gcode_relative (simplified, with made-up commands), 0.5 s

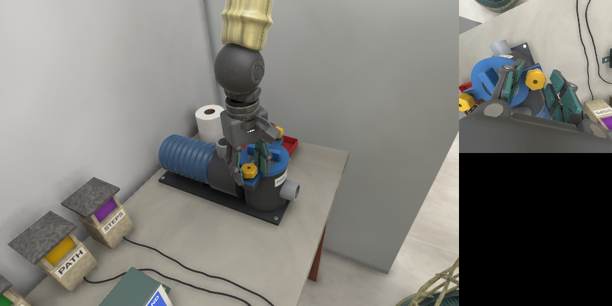R 614 -396 189, -1 0 -100, 99 14 -1, 51. Base. Camera 737 41 596, -15 -77 -62, -96 27 -11

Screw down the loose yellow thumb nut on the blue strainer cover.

G91 G1 X0.3 Y-0.3 Z0.3 A0.0 B0.1 C2.7 S11.4
